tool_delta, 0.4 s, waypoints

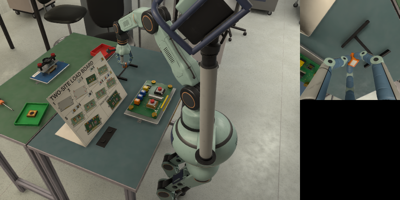R -157 880 1266, -1 100 0, 12 0 99, 17, tips 0 -6 145, 18 10 146, -20 11 146. Base. Camera 987, 0 68 73, 100 -1 0

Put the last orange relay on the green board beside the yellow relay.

R424480497502500423485t500504498i487497495m513496495 B500500500
